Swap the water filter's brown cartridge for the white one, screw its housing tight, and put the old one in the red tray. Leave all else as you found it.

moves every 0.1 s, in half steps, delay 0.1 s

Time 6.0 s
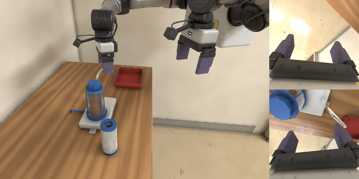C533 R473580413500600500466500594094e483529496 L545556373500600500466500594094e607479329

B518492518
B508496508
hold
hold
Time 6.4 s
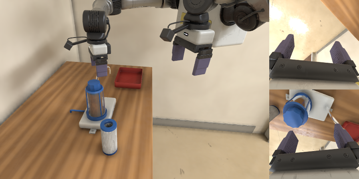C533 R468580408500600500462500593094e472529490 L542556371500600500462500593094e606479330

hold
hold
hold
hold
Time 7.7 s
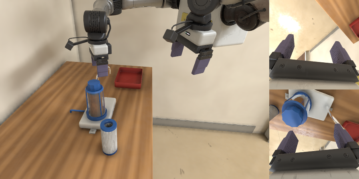C533 R469580409500600500462500593094e473529490 L541555374494599514456484588094e610480330

L480472529543478518500e544522494
L472464528548474524500e546526494
L463454525552468527500e549536491
L454442518557464531500e549540491
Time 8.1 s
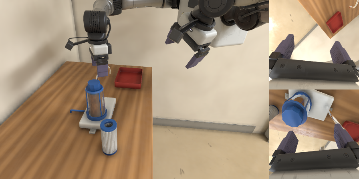C533 R469580409500600500462500593094e473529490 L537549380478590538448456573094e618484329

L449430509561460532500e547546492
L443420496565456536500e545554492
L440414478568452537500e541564490
L440412458567446535500e535566491
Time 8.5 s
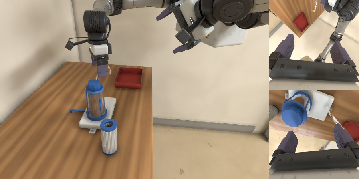C533 R469581409500600500462500593094e473529490 L525533381440553560449417523094e628493327

L443412439569442533500e527570492
L447422420571440529500e519576491
L451438406572438523500
L456462397573438514500e497582490
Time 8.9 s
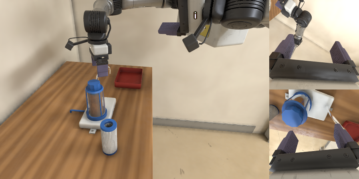C533 R469581409500600500462500593094e473529490 L515517369413513547470410469094e634507326

L459488394572440506500e489586491
Re498498500 L462516400570442495500e475580491
L464540416566446483500
L463564434569450473500
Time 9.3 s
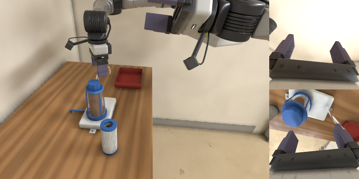C533 R469580409500600500462500593094e473528490 L507514348401493508498437423094e632523324

L464584460564460463500
L469596492554472454500e435550497
L474598520547480447500e427538498
L482594543539490442500e423528498
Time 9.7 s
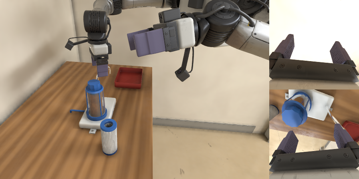C533 R469580409500600500462500593094e473528490 L500532340406526480514480403094e620537323

L490588562532498439500e419524501
L502576576526504438500e418516503
L513564581520510437500e418504505
L523552580512516438500e426496504
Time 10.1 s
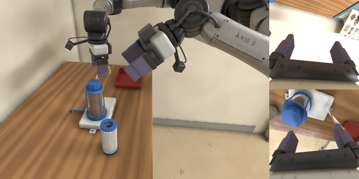C533 R469581409500600500462500593094e473528490 L498550353426567490510497401094e604542322

L530538575506520443500e428492508
L536526570503522445500e431488509
L539516561499524448500e437482509
L539508549496524454500e443476510
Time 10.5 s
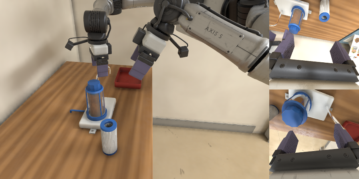C533 R469581409500600500462500593094e473528490 L503557367455589502497500400094e589541323

L538500539494522458500e451478509
L534496530493520465500e457482510
L530494524494518471500e465482509
L524494517493514477500
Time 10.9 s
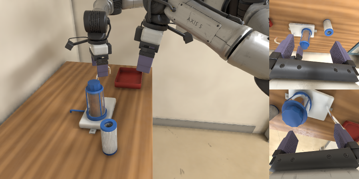C533 R469580409500600500462500593094e473528490 L511557376485599503481500402094e578536325

L520492511493510481500
L513496506496508486500
L506496503
hold
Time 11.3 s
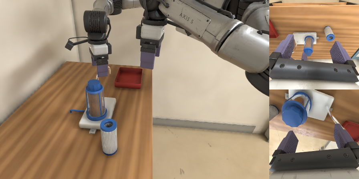C533 R469580409500600500462500593094e473528490 L515556379499600500472500404094e573534326

L502500500
hold
L500500500500500498500
R503500506
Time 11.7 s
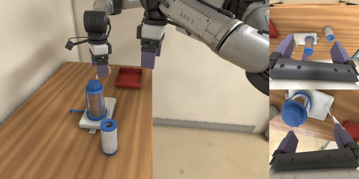C533 R469581409500600500462500593094e473528490 L516556379499600500472500404094e573534326

R507500523 L498500500500500500500
R516500546 L494504503500498500477e500494498
R524500575 L477510509e484486504
R531500593 L456520516500496500500e465480513
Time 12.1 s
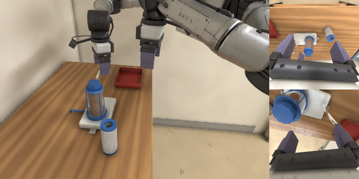C533 R470581413500600500462500593094e471528495 L515556379500600500473500404094e573533326

R534500602 L429530524500492502500e445480524
R536500602 L413538528500488500500e432496533
R536498602 L405540531500488500500e425510542
R534498602 L404542533500488502500e426518548
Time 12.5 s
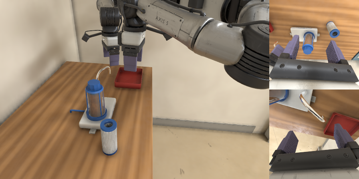C533 R478580436499600500462500593094e467528515 L499563384501600500479500402071e562530331

R534500602 L403544531500488502500e428520552
R533500596 L403542531500488502500
R526500575 L403542531500490500500
R519500552 L409540530500490500500
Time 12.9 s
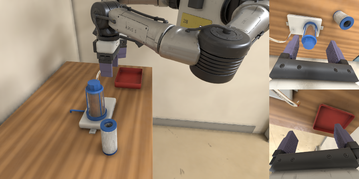C533 R484580457499600500462500593094e468528535 L479572390500600500487500401071e547534341

R509500525 L429532524498492502500
L452522515498494502500
L477512507
hold
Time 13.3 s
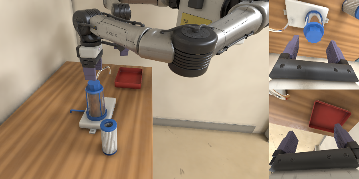C533 R486580462500600500462500593094e469528541 L465578394500600500493500400071e536537352

hold
hold
L500526498
L498554498500500500483
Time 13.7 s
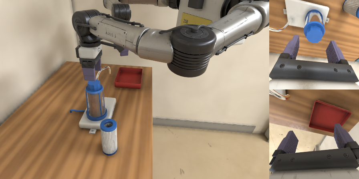C533 R486580462500600500462500593094e469528541 L465578394500600500493500400071e535537353

L500564500
L500554502
L500532498
hold
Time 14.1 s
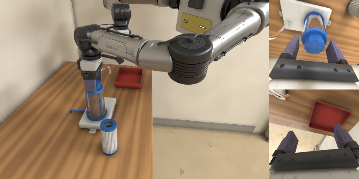C533 R486580462500600500462500593094e469528541 L465590394500600500493500400066e536543354

hold
L500498500500502500460
L500498500500502500460
L500500500500500500490
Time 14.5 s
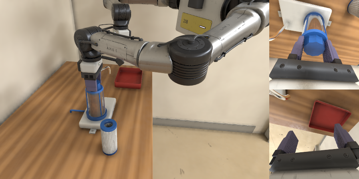C533 R486580462500600500462500593094e469528541 L465591394500600500492500400049e536544354

L500500500500500500490
L500500500500500500490
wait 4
L500498500500454500500
L500498500500408500500e504506499
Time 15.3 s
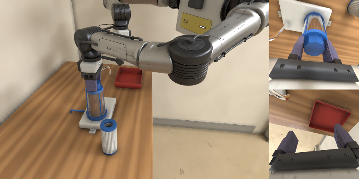C533 R486580461500600500462500593094e469528541 L465591394500600500492500400049e536544354

L500498500500384500500
L500498500500382500500
L500498500500384500500
L500498500500386500500
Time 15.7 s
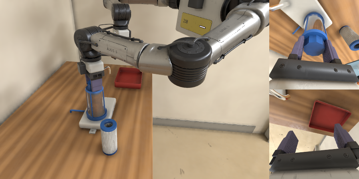C533 R486580462500600500462500593094e469528541 L465591394500600500561500421049e536546354

L500498498500384500500e502510502
L500498498500384500500
L500498498500384500500
L500498500500386500500
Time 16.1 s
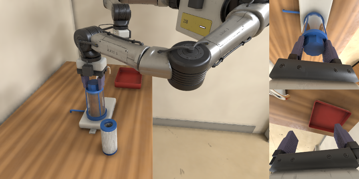C533 R486580462500600500462500593094e469528541 L465591394500600500598500483049e537549355

L500498500500386500500
L500498500500386500500
L500498498500384500500e503514506
L500498498500384500500
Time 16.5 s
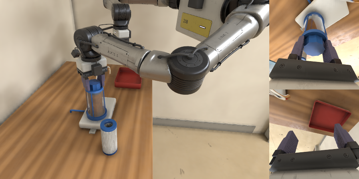C533 R486580462500600500462500593094e469528541 L465591394500600500572500569049e537553357

L500498500500384500500
L500498500500384500500
L500498500500384500500
L500498500500386500500e501518510
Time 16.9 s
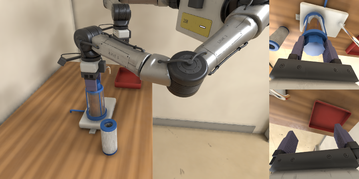C533 R486580462500600500462500593094e469528541 L465590394500600500497500600049e538557359

L500498500500386500500e500502500
L500498500500384500500
L500498500500384500500e500498500
L500498500500386500500e500494498
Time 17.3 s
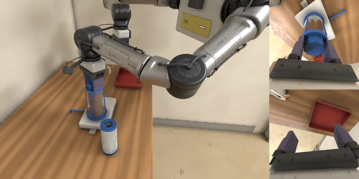C533 R486580461500600500462500593094e469528541 L465590394500600500424500564049e538559360

L500498500500386498500e500498500
L500498500500384498500e498498500
L500498500500384500500
R498500500 L500498500500392500510
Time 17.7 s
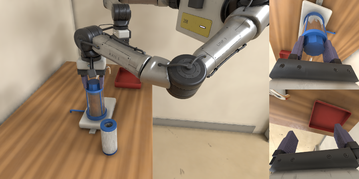C533 R486580462500600500462500593094e469528541 L465590394500600500401500486049e538559360

L500498500500428500509e501510506
L500498500500470500500
L500500500500494500500
L500502500
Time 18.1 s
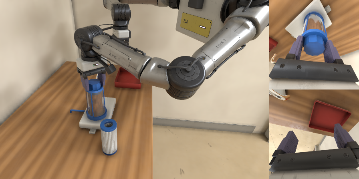C533 R486580462500600500462500593094e469528541 L465590394500600500422499438058e538561361

hold
hold
hold
hold
L500500500500546500500
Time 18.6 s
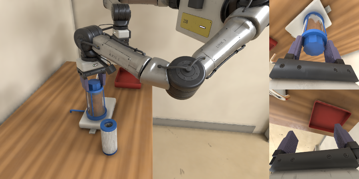C533 R486580462500600500462500593094e469528541 L465590394500600500422500438058e538561361

L500500500500592500500
L500500500500614500500
L500498500500614498500
L500500500500616498500e496472486
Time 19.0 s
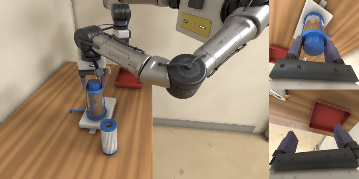C533 R486580462500600500462500593094e469528541 L465590394500600500401500486058e538558359

L500500500500616500500
L500500498500616500500
L500498500500614500500
L500500500502616500500
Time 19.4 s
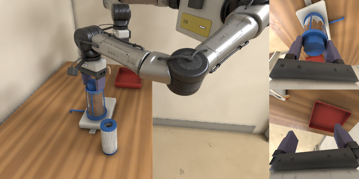C533 R486580461500600500462500593094e469528541 L465590394500600499423500564058e537553357

L500500500500616500500
L500500500500616500500e497476492
L500498500500616500500
L500498500500614500500
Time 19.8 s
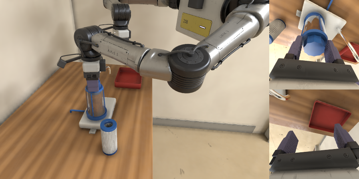C533 R486580461500600500462500593094e469528541 L465590394500600500486500599058e537550355

L502502500500614500500
L500500500500616500500
L500500500500616500500
L500500500500616500500e495480497
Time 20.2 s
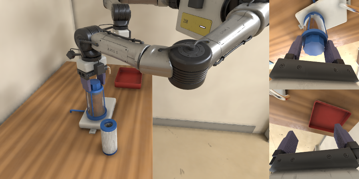C533 R486580462500600500462500593094e469528541 L465590394500600500572500570058e537547354

L500500500500616500500
L500498498500614500500
L500500500500614500500
L500500500500616500500
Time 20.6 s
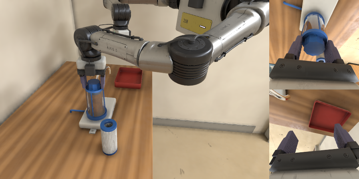C533 R486580462500600500462500593094e469528541 L465590394500600500600500494058e536543354

L500500500500616500500
L500500500500616500500e499484496
L500500500500608500460
L500498500500572500460
